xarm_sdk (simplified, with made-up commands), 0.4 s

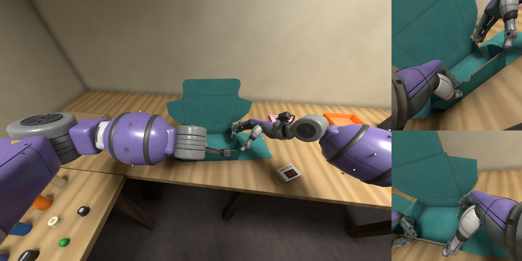R 501 -165 81, -11 72 -68, 99 -1 -17, 96, tips 15 -17 120, 22 112 121, 3 111 123, -12 112 118. L 445 -20 54, 0 -4 -100, -100 8 0, 0, tips 15 -38 124, 21 -52 126, 4 -50 125, -12 -48 122. Base. Head 0 46. Camera 162 0 474, 69 0 -72, 0 -100 0
right.set_servo_cartesian([500.6, -165.3, 80.8, -166.0, -45.2, 79.5])
right.set_gripper_position(850)
right.move_thumb(14.8, -17.5, 119.9)
right.move_index(21.7, 111.8, 121.0)
right.move_middle(3.2, 110.9, 122.9)
right.move_ring(-12.3, 112.2, 118.4)
left.set_servo_cartesian([444.8, -19.5, 54.3, 179.9, -2.1, -94.8])
left.set_gripper_position(0)
left.move_thumb(15.4, -38.3, 124.2)
left.move_index(21.4, -51.6, 126.0)
left.move_middle(4.1, -50.4, 124.5)
left.move_ring(-12.4, -48.2, 121.6)
base.move(0.0, 0.0, 0.0)
head.move(-0.1, 46.1)

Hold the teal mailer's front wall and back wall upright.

right.set_servo_cartesian([499.8, -160.4, 72.5, -169.1, -44.6, 77.7])
right.move_thumb(14.9, -18.2, 120.0)
right.move_index(14.7, 107.8, 122.0)
right.move_middle(6.2, 114.2, 122.3)
right.move_ring(-12.4, 112.0, 118.4)
left.set_servo_cartesian([446.8, -19.5, 51.3, 179.9, -2.1, -94.8])
left.move_thumb(15.4, -58.4, 116.2)
left.move_index(20.1, -40.4, 121.7)
left.move_middle(4.3, -47.2, 123.2)
left.move_ring(-11.8, -45.3, 120.4)
head.move(0.0, 46.1)
